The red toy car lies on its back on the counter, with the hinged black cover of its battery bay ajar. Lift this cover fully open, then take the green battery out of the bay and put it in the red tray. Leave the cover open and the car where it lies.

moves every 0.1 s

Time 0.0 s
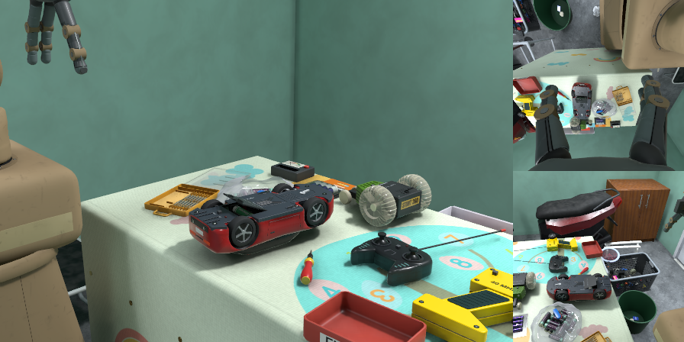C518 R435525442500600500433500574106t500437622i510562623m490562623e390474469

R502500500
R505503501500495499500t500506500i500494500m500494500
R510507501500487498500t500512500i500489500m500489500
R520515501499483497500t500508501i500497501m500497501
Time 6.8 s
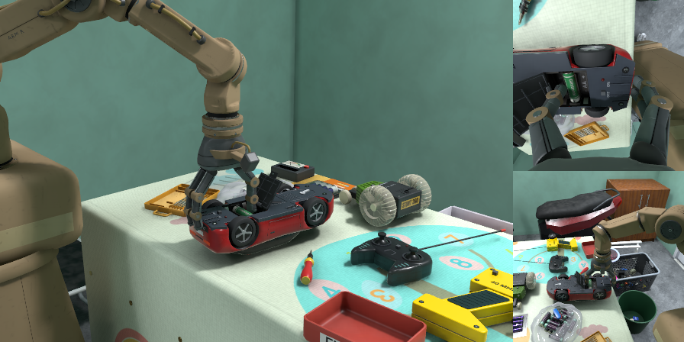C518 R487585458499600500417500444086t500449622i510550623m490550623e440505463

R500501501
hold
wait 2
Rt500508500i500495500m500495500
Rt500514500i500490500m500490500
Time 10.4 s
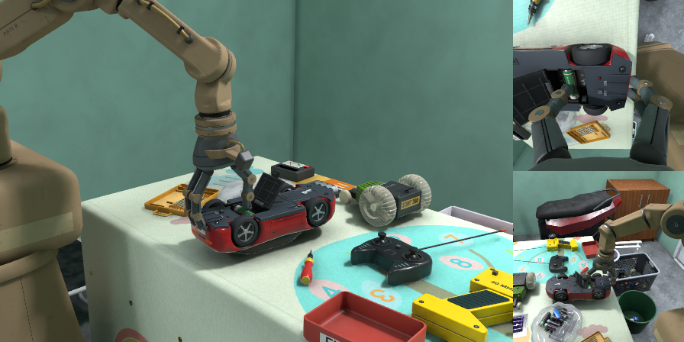C518 R487584458506600504418507444073t500458622i510545623m490545623e438501462

R499502500499500502500t500508500i500493501m500493501
Rt500509499i500493500m500493500
Rt500510500i500493500m500493500
Rt500512500i500492500m500492500
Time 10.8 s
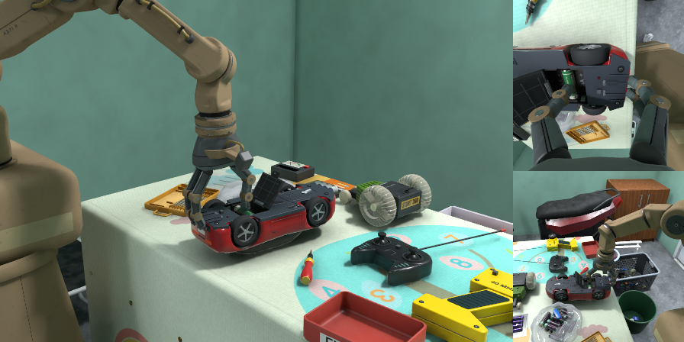C518 R487584457505600503418506444070t500458622i510543624m490543624e438502462

Rt500514500i500491500m500491500
Rt500515499i500490500m500490500
Rt500515499i500489500m500489500
Rt500515499
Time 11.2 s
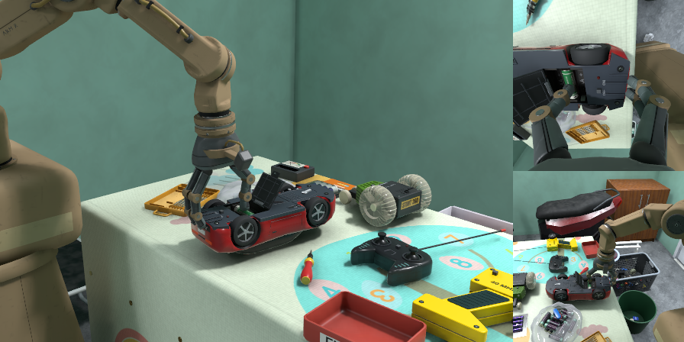C518 R487584457506600504418507444068t500460622i510543624m490542624e438501462

R501503501t500515499i500488500m500488500
Rt500516498i500487499m500487499
Rt500517498i500486499m500486499
Rt500518498i500485499m500485499
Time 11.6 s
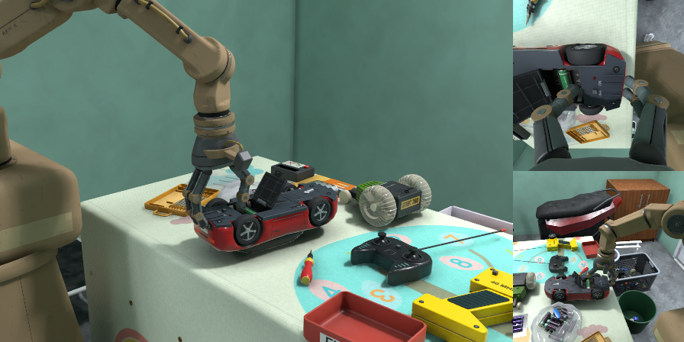C518 R487585458505600504418507444052t500469621i510536623m490536623e438501462

Rt500518497i500483498m500483498
Rt500518496i500483497m500483497
R499501499
R496501498t500519496m500485498
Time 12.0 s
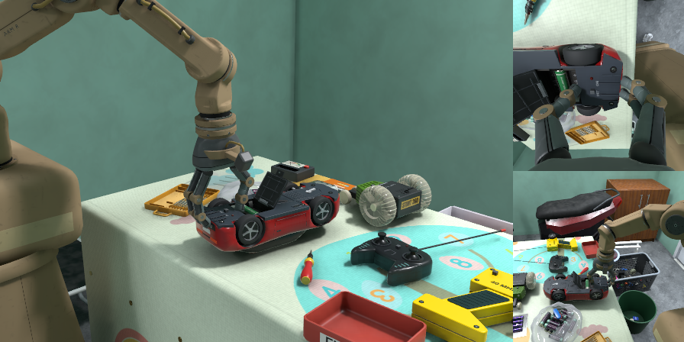C518 R486585457505600503418506443050t500469621i510534623m490533623e438502462

R495501497i500485498
R495501497t500519496i500486498
R496501497
hold
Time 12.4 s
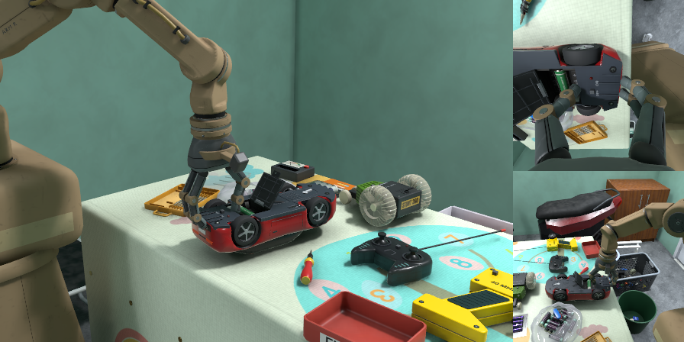C518 R485585456505600503418506444050t500469622i510533623m490533623e437500462

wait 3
R500501500
hold
Rt500510498i500493499m500493499
Rt500499500i500499500m500499500
Ri500501500m500501500
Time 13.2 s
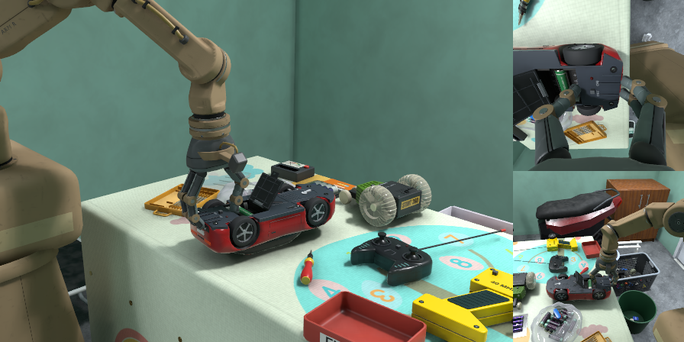C518 R485585456505600503418506444053t500468621i510535623m490534623e437500462

Rt500499500i500501500m500501500
R501500500t500499500i500502500m500502500
Rt500498500i500503500m500503500
Rt500489500i500508500m500508500
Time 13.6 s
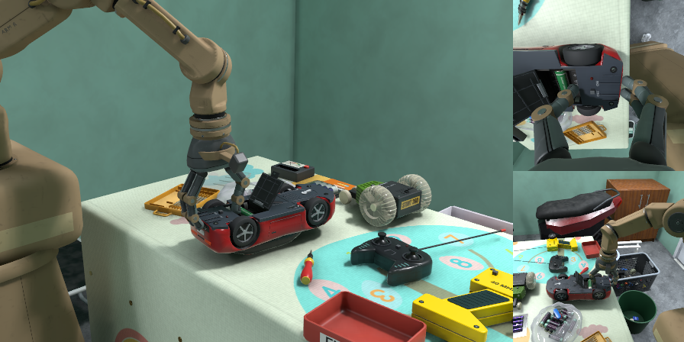C518 R485585456504600503418505443057t500465622i510537623m490537623e437500462

Rt500485500i500513500m500513500
Rt500486501
hold
Rt500492500
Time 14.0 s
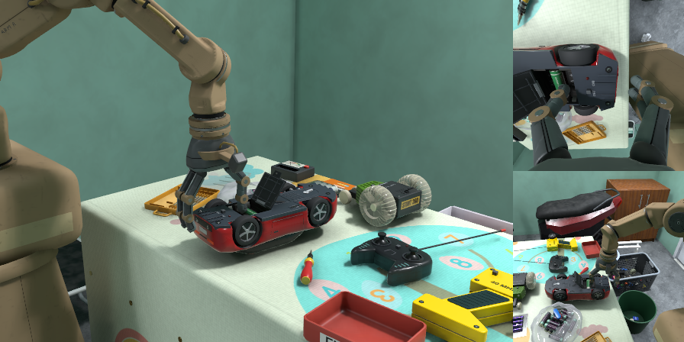C518 R484585456504600503418505444082t500453623i510549623m490549623e437500462

Rt500493499
hold
hold
Rt500497499
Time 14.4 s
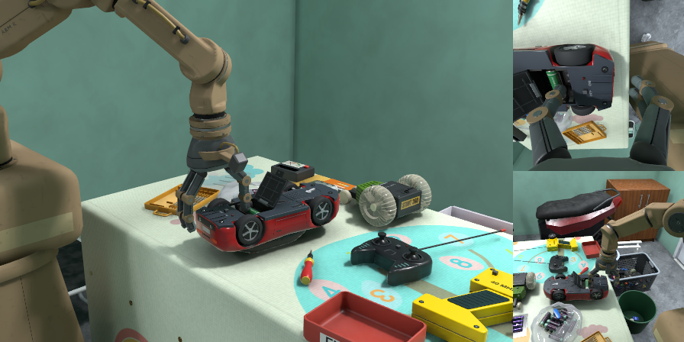C518 R485585456504600503418505443087t500448622i510549623m490549623e437500462

R500499501
R501496501499500501500t500499499
R501494501499500502500t500502500
R502494501499500502500t500503501
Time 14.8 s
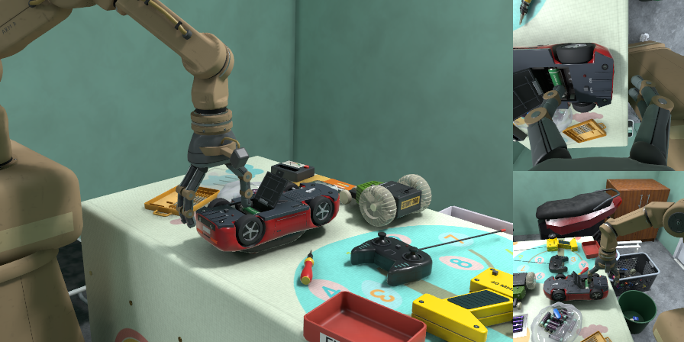C518 R485583456503600502418503443087t500447621i510549623m490549623e437500462

R503495502498501503500
R504497503498501503500
R505499503499500502500
R505500503
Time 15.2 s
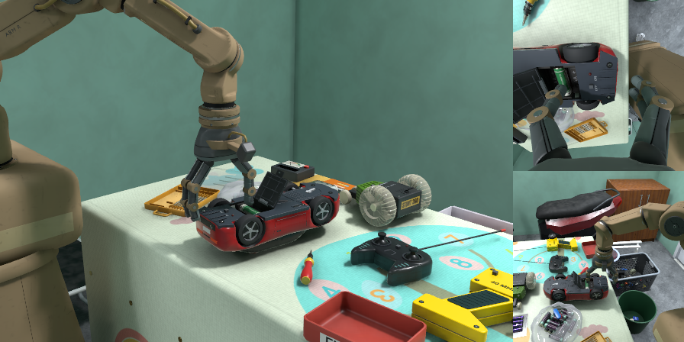C518 R486582457499600500417499444085t500449622i510549623m490549623e439502463

R504501502
R503501501
R501501501
hold
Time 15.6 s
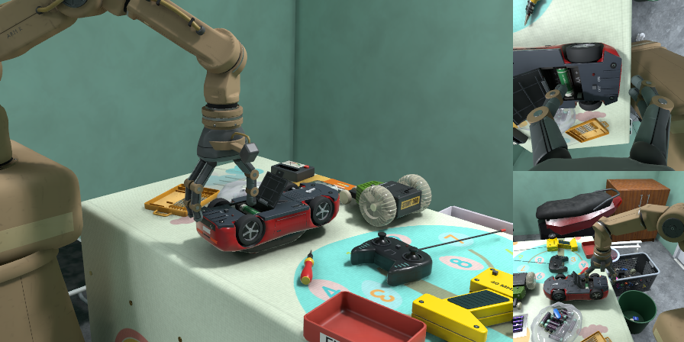C518 R487582458499600500417499444085t500449622i510549623m490549623e439503464

hold
hold
R504502502500500499500
R506503504
R505505504501500499500
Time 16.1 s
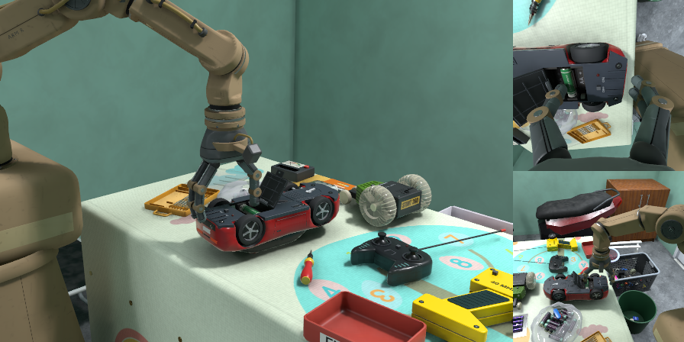C518 R489583459500600500417500444085t500449622i510549623m490549623e440504464

R504505502501500498500
R502504501
R500504500
R498503499
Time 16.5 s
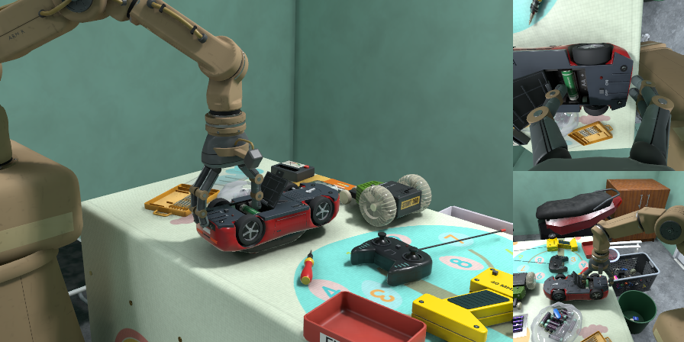C518 R489585459502600501417502444085t500449622i510549623m490549623e440505464

R496501498
R495500497t500501500
R495500496t500502500
R496500497t500503500
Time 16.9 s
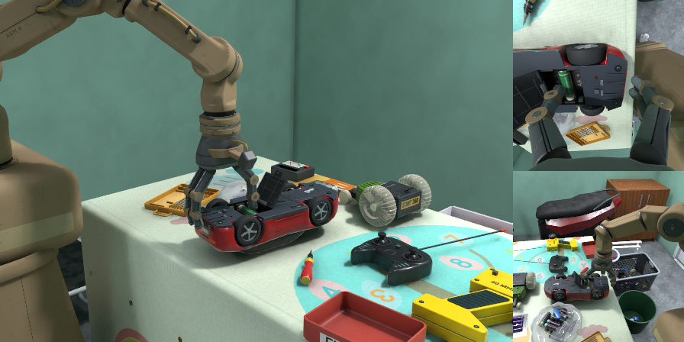C518 R487585458502600501417502444087t500447622i510549623m490549623e439503463

R498500498t500504501
Rt500504501
Rt500505501
hold
Rt500505501
R500501500t500506501
R502501501
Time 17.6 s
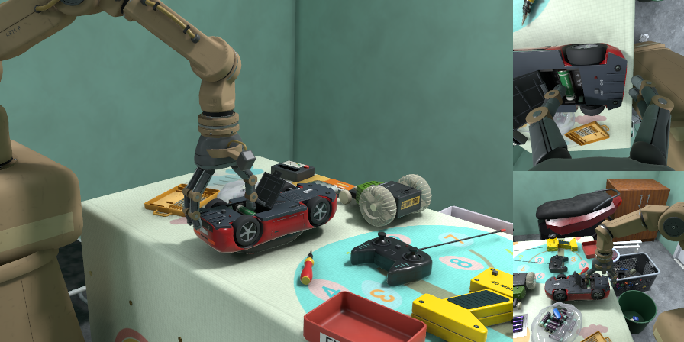C518 R487585458502600501417502444086t500449622i510549623m490549623e439503463

R504502503
R503503502t500505501
R501504501
R500505500
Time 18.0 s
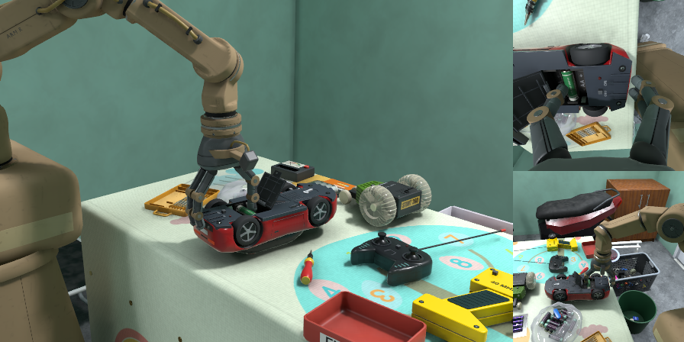C518 R488585458503600501417503444084t500451622i510549623m490549623e440504463

R500505500500500501500
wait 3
Rt500501500i500495500m500495500
Rt500501500
Rt500501500i500495500m500495500
Rt500506501m500498500
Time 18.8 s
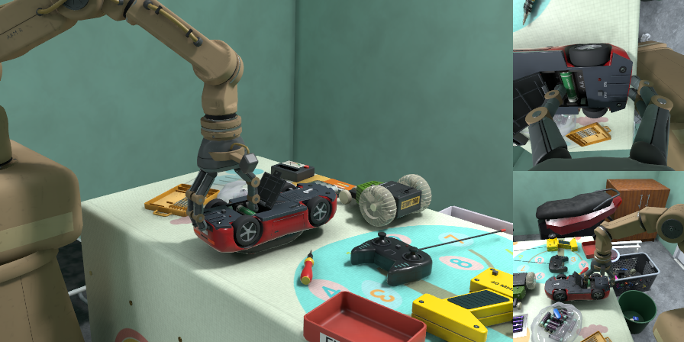C518 R488586458503600501417503444082t500448622i510545623m490545623e440504463

Rt500509502i500497501m500498501
Rt500510501i500496500m500496500
hold
hold
Ri500495501
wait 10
R500501500
hold
hold
Rt500510501i500495500m500495501
hold
Rt500512501i500493500m500493501
hold
Rt500514501i500492500m500492500
Rt500515501i500491500m500491500
Rt500516501m500490500
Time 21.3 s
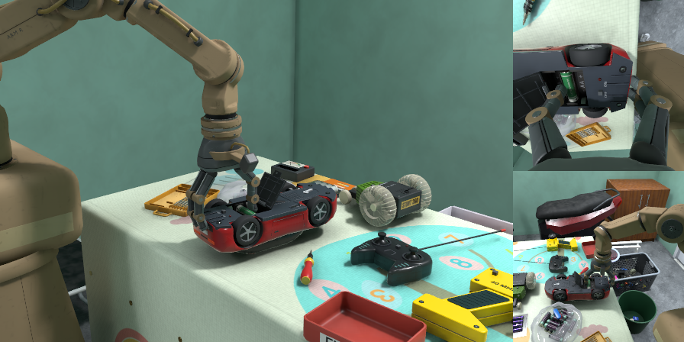C518 R488586458502600501417503444080t500450622i510544623m490544623e440504463

R500501500500500500500t500518501i500490500
hold
R500501500500500500500t500519500i500488500m500488500
Rt500520500i500487500m500487500
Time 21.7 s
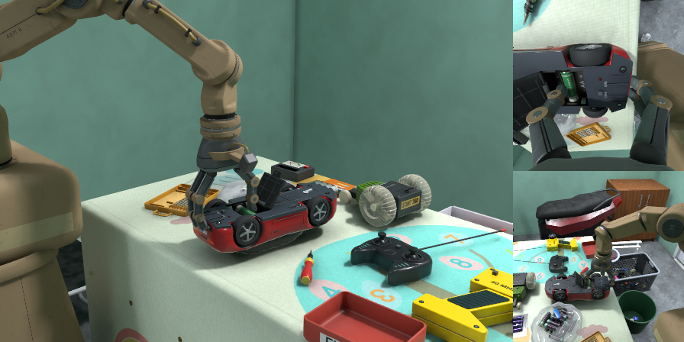C518 R488586458503600502417504444079t500451622i510544623m490544623e439504463

hold
Rt500522500i500485500m500485500
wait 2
R500501500501500500500
R500500500501500499500
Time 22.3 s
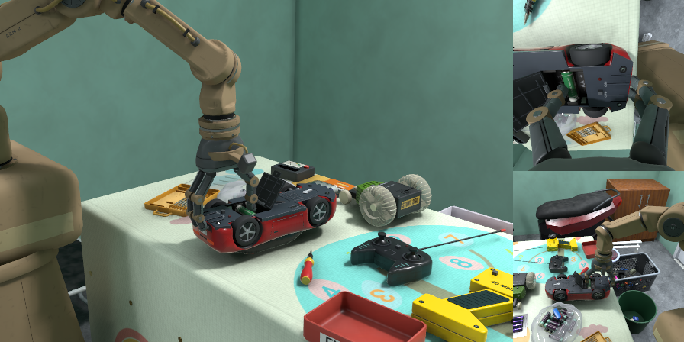C518 R488585458504600503417505444078t500452622i510544623m490544623e439503463

R500500500501500499500
R501500501501500499500t500522500m500484500
R501501501i500485500
hold
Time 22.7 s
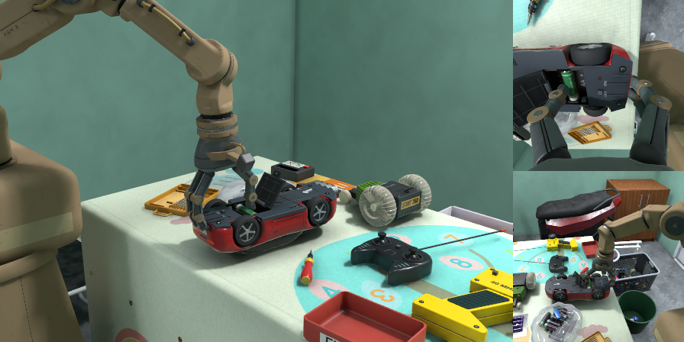C518 R488585458506600504417507444077t500452622i510544623m490544623e439502462

Ri500484500
hold
R501500500500500500500
hold
R501501501i500485500
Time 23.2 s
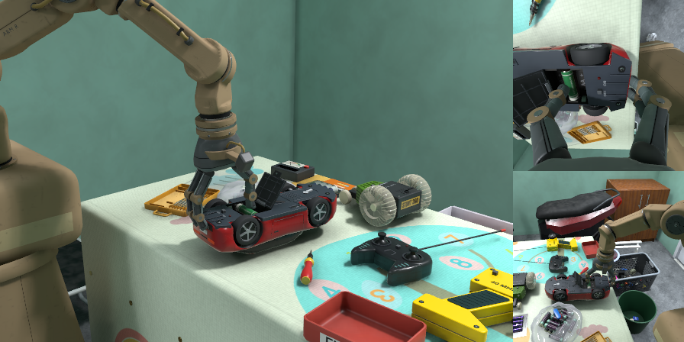C518 R488585458507600505418509444076t500453622i510543623m490544623e438502462

hold
hold
hold
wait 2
R501504501499500502500t500515500i500489500m500489500
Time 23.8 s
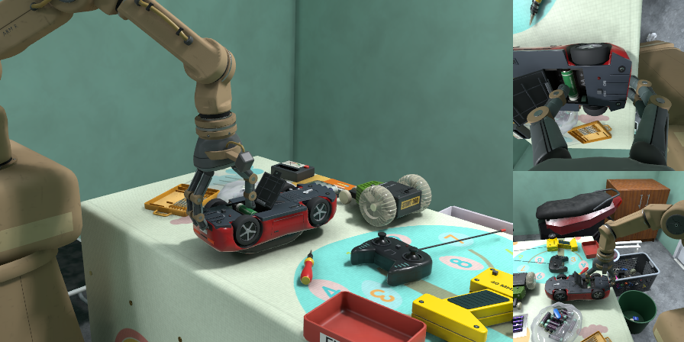C518 R488585458507600505418509444076t500453622i510544623m490544623e438502462

R501505502t500505500i500496500m500496500
R501503502t500499500i500501500m500501500
R501501502i500501500m500501500
R501499501t500499500i500501500m500501500
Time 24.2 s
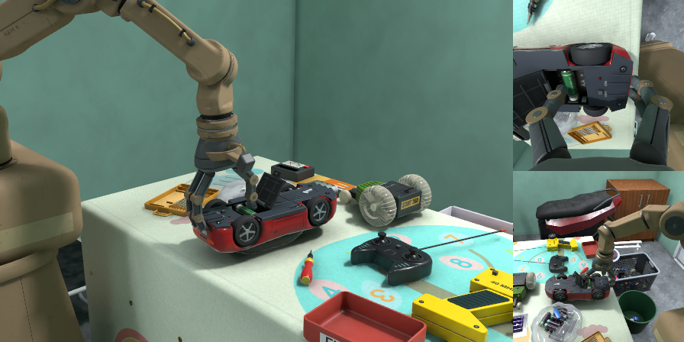C518 R488585458506600504417507444081t500451622i510546623m490546623e439502462

R501498501t500498500i500501500m500501500
Rt500497500i500503500m500503500
hold
R500499500m500501500
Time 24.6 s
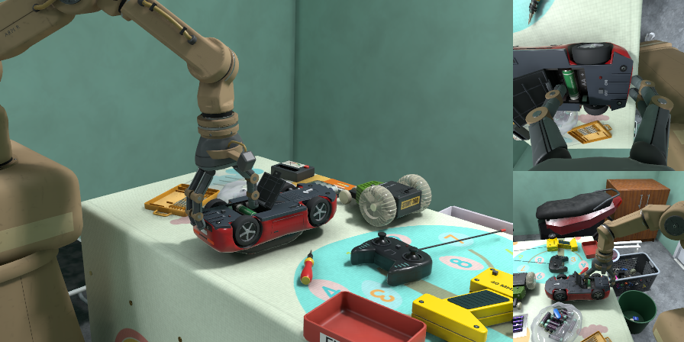C518 R488585458505600504417507444086t500448622i510549623m490549623e439502463

Rt500501500
hold
Rm500501500
R501501500
R501502500499500502500
R501503500498500503500t500501500
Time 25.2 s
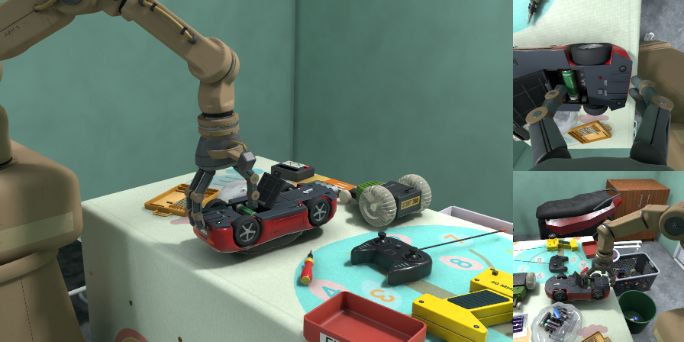C518 R488585458504600504417505444086t500449622i510549623m490549623e439503463

R502502500498500503500
R501502500498500502500
R501502500499500502500
hold
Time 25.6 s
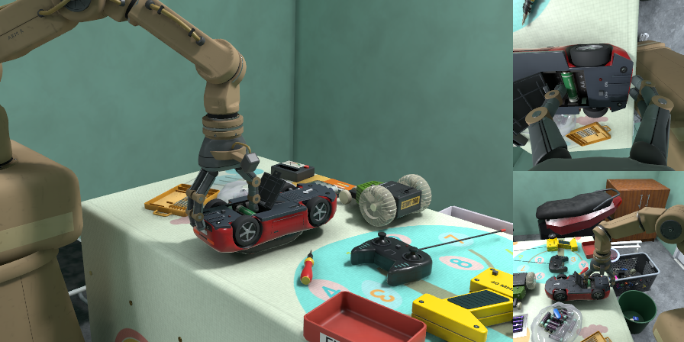C518 R488585458501600501417501444086t500449622i510549623m490549623e440505463

Rt500501501
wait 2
Rt500506500i500495500m500496500
hold
R500501500i500495500m500495500
Rt500502500i500498500m500498500
Rt500509502i500493501m500494501
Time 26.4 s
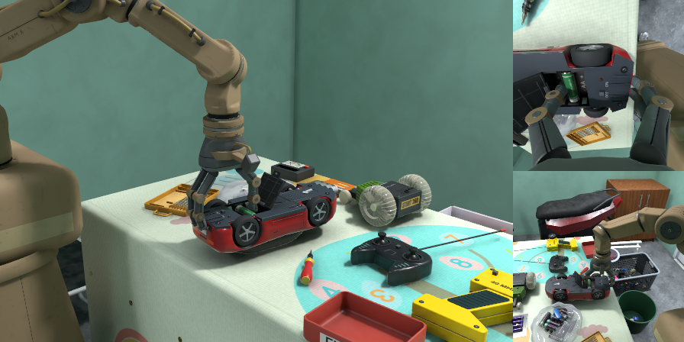C518 R488585458501600501417501444082t500450622i510547623m490547623e440505463

Rt500516501i500489501m500490501
Rt500518501i500487501m500488501
Rt500519500i500487500m500487500
Ri500486500
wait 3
R500501500500500500500
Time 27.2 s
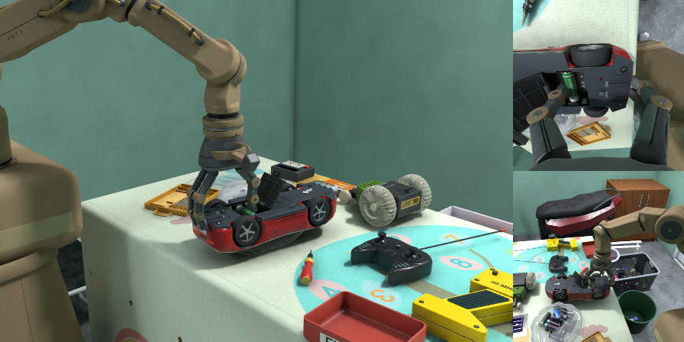C518 R488585458501600502417502444079t500452622i510545623m490546623e440505463

R500500500500500499500
R500500500501500499500
R500500500501500499500
R500500500501500499500
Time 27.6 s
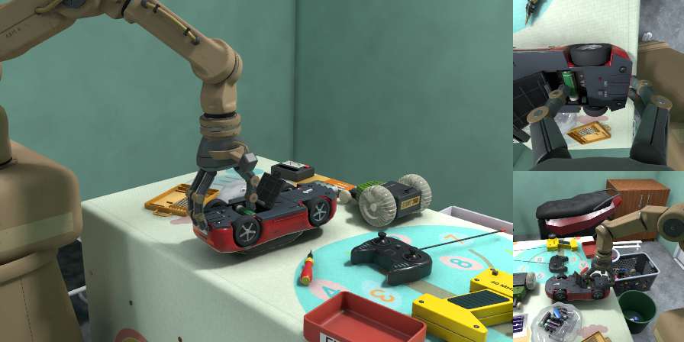C518 R488585458504600503417505444076t500454622i510544623m490544623e439504463

R501500500501500499500t500516500i500488500
R501501501500500499500t500509500i500492500m500493500
R501501501t500503500i500496500m500497500
Rt500502501m500497501
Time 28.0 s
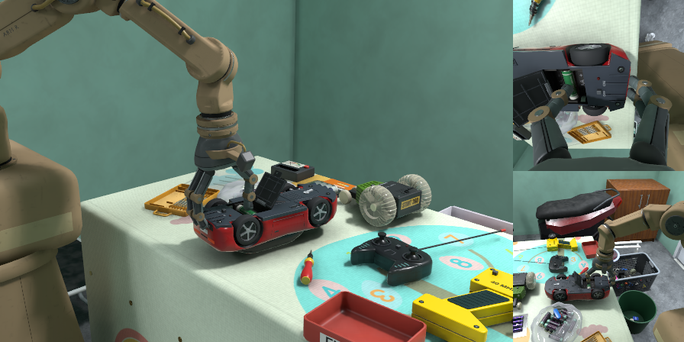C518 R488584458506600504417507444072t500458622i510543623m490544623e439502462

R502501501500500500500t500506500i500492500m500493500
Rt500508500i500491500m500492500
Rt500508500i500490500m500491500
Rt500509500i500490500m500491500
hold
R501500501500500500500t500499500i500499500m500499500
